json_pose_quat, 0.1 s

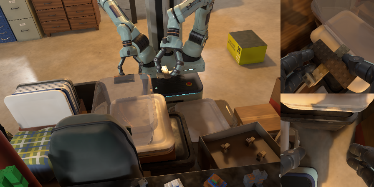R 420 -300 607, 38 0 -93, 0 -100 0, 85, tips 0 -55 177, 15 53 178, -15 53 178. L 709 -105 785, 55 -28 -78, -54 -83 -8, 52, tips 0 40 176, 15 -35 178, -15 -33 178. Camera 1677 -221 1456, -77 -3 -63, 6 99 -11
{"right": {"position": [0.420, -0.300, 0.607], "rotation": [0.002, -0.981, 0.000, -0.192], "gripper": 0.085, "thumb": [0.000, -0.055, 0.177], "index": [0.015, 0.053, 0.178], "middle": [-0.015, 0.053, 0.178]}, "left": {"position": [0.709, -0.105, 0.785], "rotation": [0.055, 0.901, -0.282, 0.324], "gripper": 0.052, "thumb": [0.000, 0.040, 0.176], "index": [0.015, -0.035, 0.178], "middle": [-0.015, -0.033, 0.178]}}

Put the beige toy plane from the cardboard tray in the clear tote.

{"right": {"position": [0.420, -0.300, 0.608], "index": [0.015, 0.052, 0.178]}, "left": {"position": [0.702, -0.157, 0.793], "rotation": [0.063, 0.895, -0.302, 0.322], "gripper": 0.037, "thumb": [0.000, 0.025, 0.173], "index": [0.015, -0.022, 0.175], "middle": [-0.015, -0.021, 0.175]}}
